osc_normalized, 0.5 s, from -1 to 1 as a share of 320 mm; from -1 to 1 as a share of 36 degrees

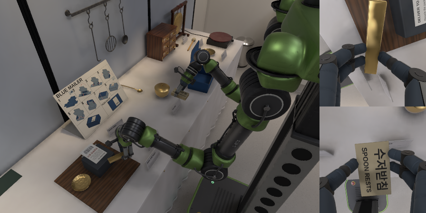R 476 -141 219, 37 0 -93, -1 -100 0, 46, tips 0 -31 145, 12 32 146, -12 32 146. L 533 319 166, 9 6 -99, 88 -48 5, 16, tips 0 16 144, 12 -17 146, -12 -17 146. Base. Camera 108 787 1006, 34 -66 -67, -88 -47 1

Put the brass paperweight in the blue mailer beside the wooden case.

[0.000, 0.000, 0.000, 0.000, 0.000, 0.000, 0.51, 0.000, 0.000, 0.000, 0.000, 0.000, 0.000, 0.000, 0.000, 0.000, -0.060, -0.185, 0.054, 0.106, -0.122, -0.550, 0.99, 0.000, 0.000, 0.000, 0.000, 0.000, 0.000, 0.000, 0.000, 0.000, 0.000, 0.000, 0.000]
